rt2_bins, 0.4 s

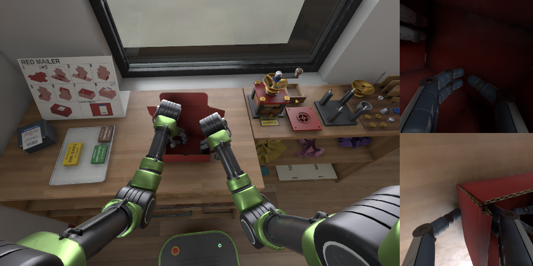R 509 -91 22, 13 31 -94, 10 94 32, 19, tips 0 -16 143, 12 20 146, -12 20 146. L 573 34 20, 7 -39 -92, -15 91 -40, 6, tips 0 11 143, 12 -13 147, -12 -13 147. Base. Camera 98 -8 819, 54 -5 -84, -10 -99 0

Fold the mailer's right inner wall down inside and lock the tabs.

0 128 128 124 116 134 129 255 128 132 127 128 124 127 128 124 127 128 128 128 128 128 128 168 128 128 128 128 128 128 128 128 128 128 128 128
